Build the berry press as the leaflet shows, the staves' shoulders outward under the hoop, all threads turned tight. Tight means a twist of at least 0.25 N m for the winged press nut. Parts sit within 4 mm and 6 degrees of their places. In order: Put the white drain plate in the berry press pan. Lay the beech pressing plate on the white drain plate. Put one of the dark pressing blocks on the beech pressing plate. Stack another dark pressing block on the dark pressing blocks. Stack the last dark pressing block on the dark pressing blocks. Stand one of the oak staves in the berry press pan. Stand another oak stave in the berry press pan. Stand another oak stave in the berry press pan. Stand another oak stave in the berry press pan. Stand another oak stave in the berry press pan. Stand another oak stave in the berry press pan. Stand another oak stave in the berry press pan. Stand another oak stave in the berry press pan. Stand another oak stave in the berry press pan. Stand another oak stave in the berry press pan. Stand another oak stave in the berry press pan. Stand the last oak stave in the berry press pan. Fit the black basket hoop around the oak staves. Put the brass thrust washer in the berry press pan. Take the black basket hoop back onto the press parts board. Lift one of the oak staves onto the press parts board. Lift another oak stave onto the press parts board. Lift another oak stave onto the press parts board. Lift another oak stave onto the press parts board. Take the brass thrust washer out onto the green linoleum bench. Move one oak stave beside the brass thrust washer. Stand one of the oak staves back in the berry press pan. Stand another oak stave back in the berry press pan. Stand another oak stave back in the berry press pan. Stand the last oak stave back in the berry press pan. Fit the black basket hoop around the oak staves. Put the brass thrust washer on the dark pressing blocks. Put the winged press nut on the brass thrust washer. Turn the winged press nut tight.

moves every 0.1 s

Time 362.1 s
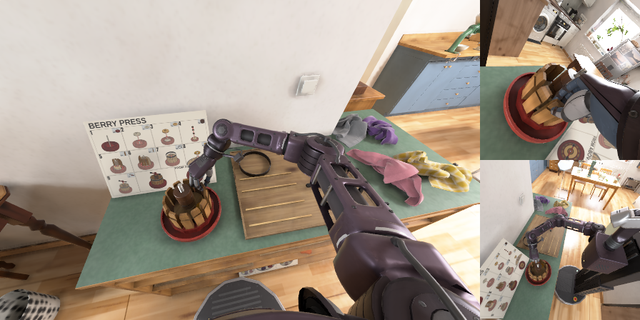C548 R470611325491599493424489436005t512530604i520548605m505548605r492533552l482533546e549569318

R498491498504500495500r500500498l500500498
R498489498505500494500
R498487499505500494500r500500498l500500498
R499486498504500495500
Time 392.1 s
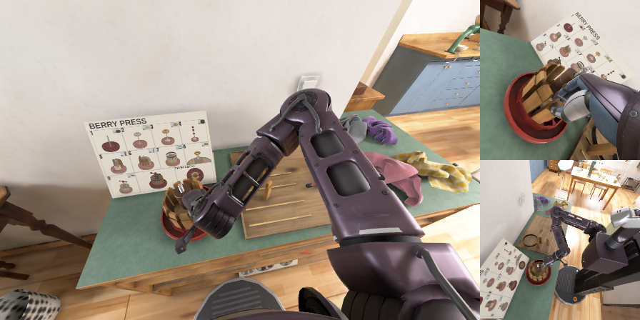C548 R468612303492599510436487575005t513530604i520548605m505548605r492534553l483533548e534542320

R499493500496500497500r500500498
R499491500495500496500r500500498l500500498
R498489500495500495500
R499488500494500495500m500494497r500500498l500500498
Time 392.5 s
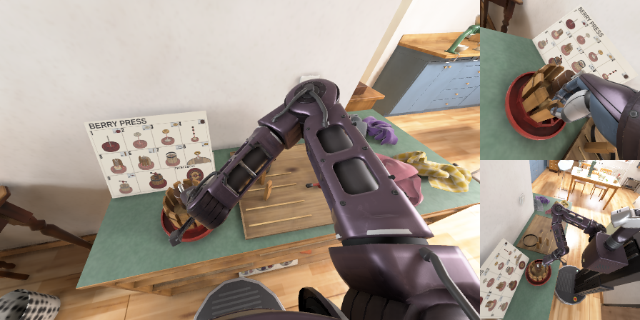C548 R468609303498600504435496576005t513530604i520547605m505547605r492534551l482533546e534538319

R498486500495500496500
R499486499
R499486498i499494498r500501498l500501499
R500488499
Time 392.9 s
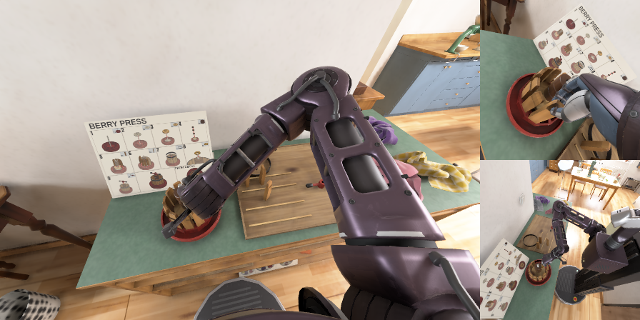C548 R467604303500600500435500576005t513530604i520547605m505547605r492534549l482533544e536533318

R500491499
R499495499
Re498495498
hold
